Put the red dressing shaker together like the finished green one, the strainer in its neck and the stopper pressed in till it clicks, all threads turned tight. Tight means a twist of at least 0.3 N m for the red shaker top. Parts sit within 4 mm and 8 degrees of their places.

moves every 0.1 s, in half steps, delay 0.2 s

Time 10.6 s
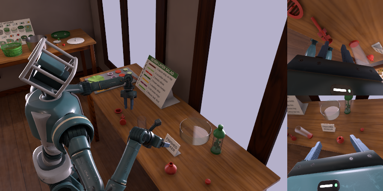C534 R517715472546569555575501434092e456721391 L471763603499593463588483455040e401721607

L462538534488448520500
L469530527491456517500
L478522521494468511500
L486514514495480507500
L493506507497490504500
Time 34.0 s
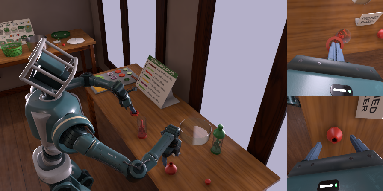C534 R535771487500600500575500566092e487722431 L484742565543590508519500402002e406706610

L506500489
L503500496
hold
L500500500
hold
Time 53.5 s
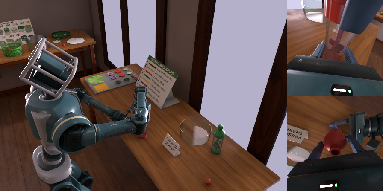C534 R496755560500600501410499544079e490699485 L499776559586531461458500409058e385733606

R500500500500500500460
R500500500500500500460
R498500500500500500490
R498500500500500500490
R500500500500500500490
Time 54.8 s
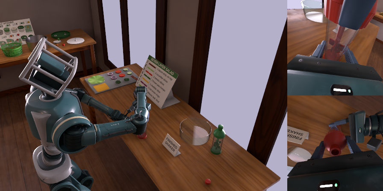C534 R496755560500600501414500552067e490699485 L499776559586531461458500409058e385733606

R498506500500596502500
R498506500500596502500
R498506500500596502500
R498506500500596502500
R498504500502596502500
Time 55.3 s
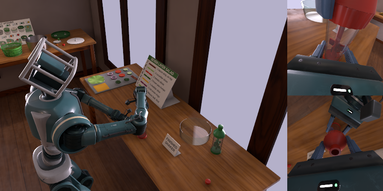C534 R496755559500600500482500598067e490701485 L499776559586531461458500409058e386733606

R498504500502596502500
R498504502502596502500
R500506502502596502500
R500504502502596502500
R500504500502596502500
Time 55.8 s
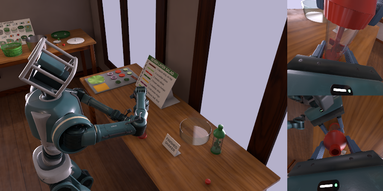C534 R496755559500600500563500577067e490702485 L499776559586531461458500409058e385733606

R500504500502596502500
R500504500500596502500
R500504500500596502500
R498504500500596502500
R498504500500596502500
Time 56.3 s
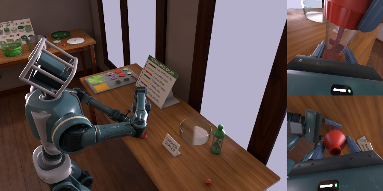C534 R496755559500600501600500501067e489704485 L499776559586532461458500409058e386733606

R500506502500596502500
R500506502502596502500
R500506500502590502500
R500504500502580502500
R500504502502566502500
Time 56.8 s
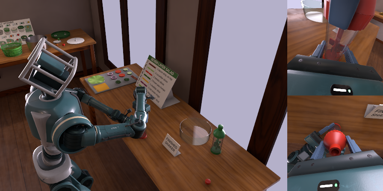C534 R496755559501600500566500425067e488707486 L499776559586532461458500409058e386733606

R500504502502552502500
R500504502502540502500
R500504500502532502500
R500504500502524500500
R500504500502512500500
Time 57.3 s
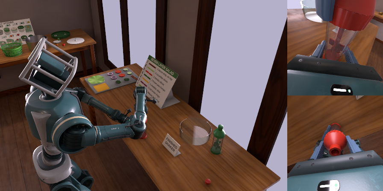C534 R496756559500600500523500403067e488708486 L499776559586531459457500410058e386732607

hold
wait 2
R500504500502508500500
R500506500502514500500
hold
hold
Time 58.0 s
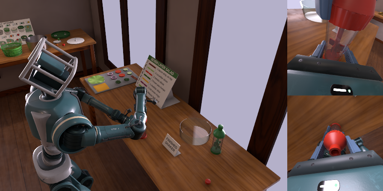C534 R496756559500600501516500401066e488709485 L499776559586531459457500410058e386732607

R500500500500500500500
hold
hold
hold
hold
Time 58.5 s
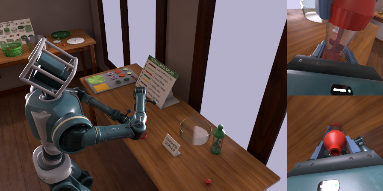C534 R496756559501600501513500401066e488709485 L499776559586531460457500410058e386733607

R500500500500502500516
hold
hold
hold
hold
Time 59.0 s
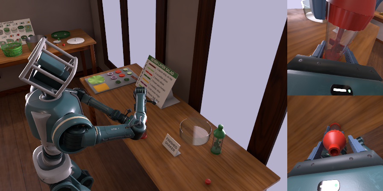C534 R496756559501600501513500401082e488709485 L499776559586532461459500409058e386733606

hold
R500490500500504502500
R500476502
R502452502
R502434498500502500472
R512428488502500498500
R525434472501498496500e523454471
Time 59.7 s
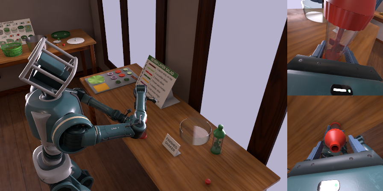C534 R496751560500600500511500401082e488706486 L499776559586532461458500409058e385733606

R545452447501498492500e531460448
R565466430502498490500
R574476419502498490500
R575478417502498490500
R575480415502496488500
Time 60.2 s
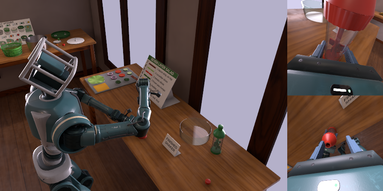C534 R504736550505600502512501401064e494697476 L499776559586531461458500409058e385733606

R577482416502496488500
R577488416502498488500
R577494418502498488500
R575506417502496488500
R575514415502496488500
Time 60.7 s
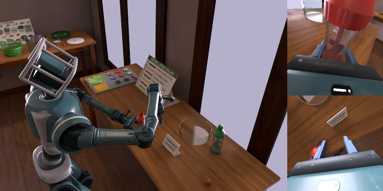C534 R524731527515599505515502401054e498695455 L499776559586532461458500409058e386733606

R575526417502498486500
R574534421502498486500
R570546425502496488500
R567552426502496488500
R565560428502498488500
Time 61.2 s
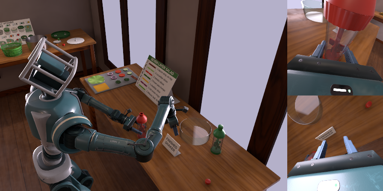C534 R543736506526596507518503402054e497697436 L499776559586532461458500409058e385733606

R562566431502498488500
R560570433502498488500
R560570435502496486500
R560570435502496486500
R560570435502498488500
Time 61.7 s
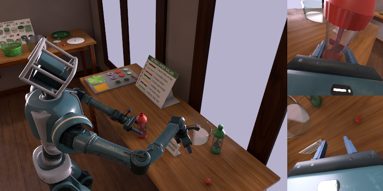C534 R560751487535593510521502402054e492702425 L499776559586532461458500409058e385733606

R557568439504498490500
R552564442504498490500
R545552451502498490500
R535542463501498492500
R524530476501498494500
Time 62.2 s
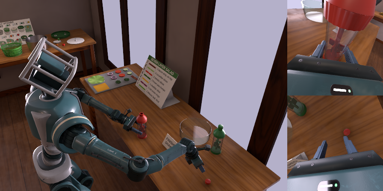C534 R575769470544589513524502403054e490707422 L499776559586532461458500409058e385733606

R515520482501500496500
R508508491
R502502498
hold
hold
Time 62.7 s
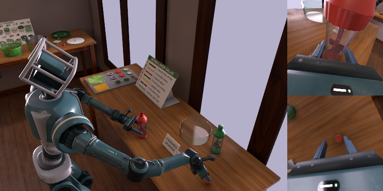C534 R581776463548587514525501403054e490710424 L499776559586532461458500409058e385733606

hold
R505508497500500498489
R511516494498500498500
R513526492
R512530492498500500500
R507534493
R505532497
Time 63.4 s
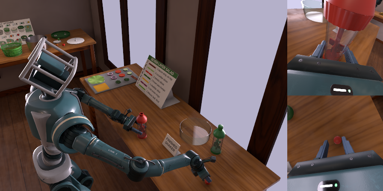C534 R583779462549586513525500403043e490712426 L499776559586532461458500409058e386733606

R500526500
R500518500
R500510500
R500504500
hold
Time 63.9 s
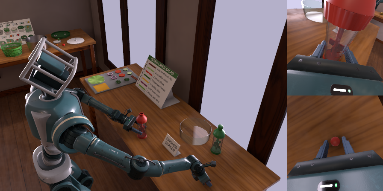C534 R584786461549586512525500403043e490715430 L499776559586532461458500409058e385733606

R500500498500500500460
R500500500500500500460
R500500500500500500461
hold
hold
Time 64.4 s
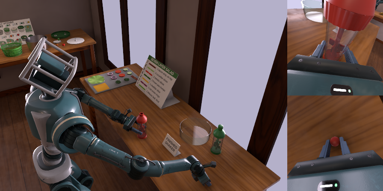C534 R584787461549586513525500403029e490715431 L499776559586532461458500409058e385733606

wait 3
R500486500
R500472502
R492452509500498500500
R480438521500496500500
R461432538500492500500
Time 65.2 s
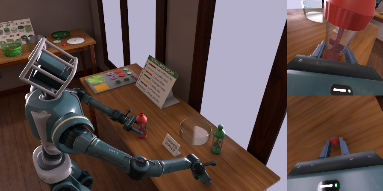C534 R584783461549586513525500403027e490714429 L499776559586531461458500409058e385733606

R446434556500488500500
R436436564500486500500
R434438568500486500500
R434438568500486500500
R434436568500486500500
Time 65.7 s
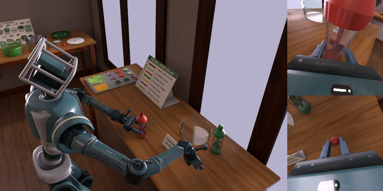C534 R571766474548586517533499406027e488707419 L499776559586531461458500409058e386733606

R434436568500486502500
R431440570502486502500
R431444574502484500500
R429450573500484500500
R428454575500486502500
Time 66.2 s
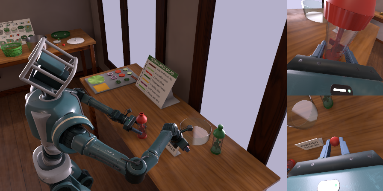C534 R554750492546586523545500411027e488703416 L499776559586531461458500409058e386733606

R427458575500486502500
R424462578500484500500
R422468578500484500500
R422472578500486500500e519496554
R420478578500486500500e518496560
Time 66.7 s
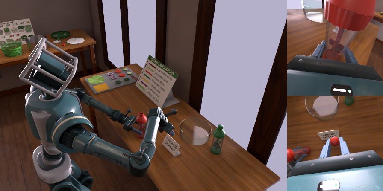C534 R535739512542586529557500418027e492702424 L499776559586531461458500409058e386733606

R420484580500486500500e516500562
R420490580500486500500
R420494580500486502500
R420498580502486502500
R422498576502486500500
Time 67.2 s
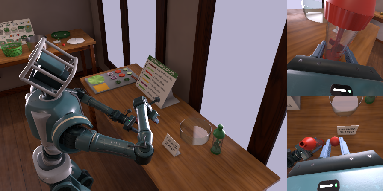C534 R514734533539586534567499426027e496702440 L499776559586531461458500409058e386733606

R427500571500486500500
R439500561500490500500
R451500549500492500500
R466500535500494500500
R478500523500496500500
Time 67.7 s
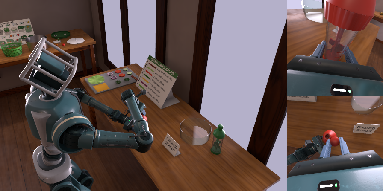C534 R496734551534586538574500433027e497704459 L499776559586531461458500409058e386733606

R490500511
hold
hold
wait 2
R505506507
R512512514
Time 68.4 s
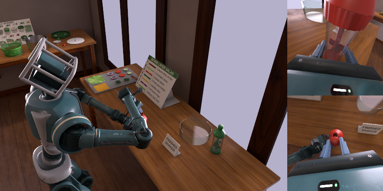C534 R492734555533586539576500435027e496704465 L499776559586531461458500409058e386733606

R517516519
R519518519502500502500
R514516514
R507514509
R501514504
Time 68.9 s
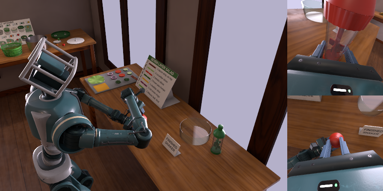C534 R495738559532586539576501435027e495705467 L499776559586531461459500409058e385733606

R500516500
R500514500
R500512500
R500508500
hold
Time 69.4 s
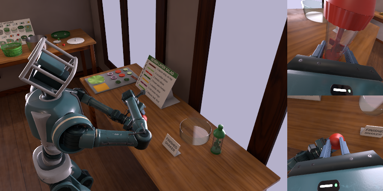C534 R496741560532586539576501435027e495707467 L499776559586532461458500409058e386733606

hold
R500506500
R500512500
R500520500
R500526500
R500530498
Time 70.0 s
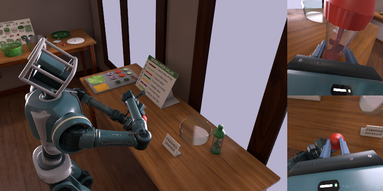C534 R496742560533586540576501435027e495708467 L499776559586531461459500409058e386733606

R500532498
R500534498
R500536498
hold
hold
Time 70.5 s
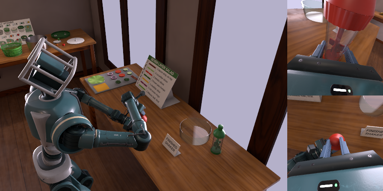C534 R496742560534584541576501435028e494708466 L499776559586531461459500409058e386733606

hold
R500526498
R500518498
R500510498
R500504498
R500498500
R500494500
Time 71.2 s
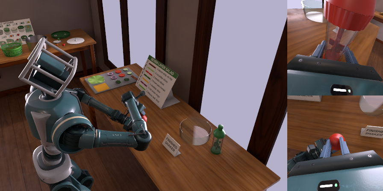C534 R496742560533585541576501435028e494708466 L499776559586532461459500409058e386733606

R500492500
hold
hold
hold
hold
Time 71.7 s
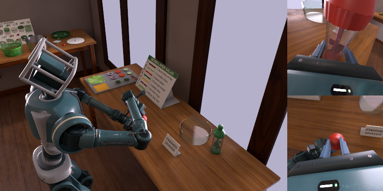C534 R496742560533586539576501435027e495708467 L499775559586531460458500409058e386733606

R500500500
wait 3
R500498498500500500517 L500502500500500500530
hold
L500500500
R498502500
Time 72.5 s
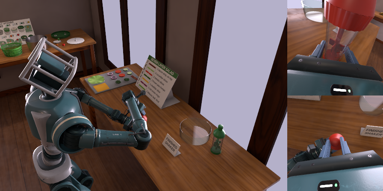C534 R496742560533586539576501435035e495708467 L499776559586532461459500409064e386733606

hold
hold
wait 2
R500488500 L489494504
R500472498 L476488510
R499454494 L458480519
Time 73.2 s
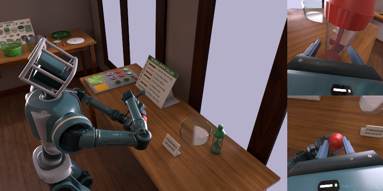C534 R496742560532586539576501435044e495708467 L499776559586532461459500409088e386733606

R499444484 L447472526
R497450455498500502500 L438468530
R496466426495500503500 L434466529
R496478406493500503500 L436460532505500509500e436462532
R495480400493500503500 L438454532511498520500e447444536
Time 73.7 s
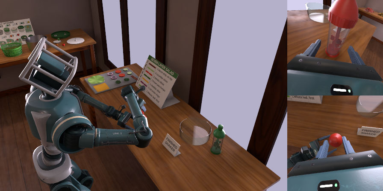C534 R495731555532586539576501435044e496703465 L488770564586532461459500409088e374730613

R494484402495500503500 L439448534516498527500
R495486410495500503500 L439446538517496531500
R497490424495500503500 L441446539517498531500
R496490440495500503500 L443448535517498529500
R499494459 L450456530514498527500
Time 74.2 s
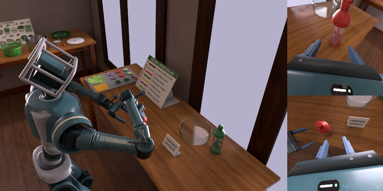C534 R494725531530589535576500435044e497700444 L471758573580550467461502408088e360714622

R498496473 L461464524510498522500
R500498486 L473476518508498515500
L484484511507500509500
L491492505503500505500
L497498504
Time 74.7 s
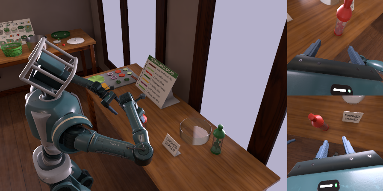C534 R493724521529590534576500435044e496699435 L459747580568569475462504408088e354701625

hold
hold
hold
hold
hold
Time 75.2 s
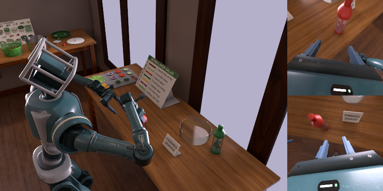C534 R493724521529590534576500435044e496699435 L458746581567570476462505408088e353700625

hold
hold
hold
hold
hold
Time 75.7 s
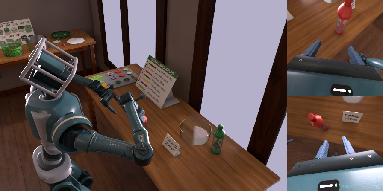C534 R493724521529590534576500435044e496699435 L458747581567570476462505408088e353700625

done
